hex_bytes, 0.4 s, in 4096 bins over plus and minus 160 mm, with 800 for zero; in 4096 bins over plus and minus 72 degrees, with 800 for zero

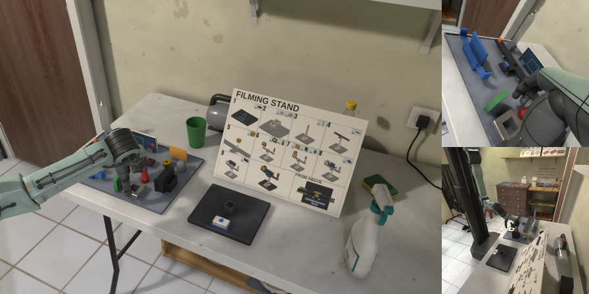R -270 804 852, 0 100 0, -12 0 99, 86, tips 20 4 148, 31 109 150, 8 109 150, -13 48 79. Camera 862, 1 62 79, 100 -2 0

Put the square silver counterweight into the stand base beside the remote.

80382894F8028027F9408800800800800800800800800800800800800
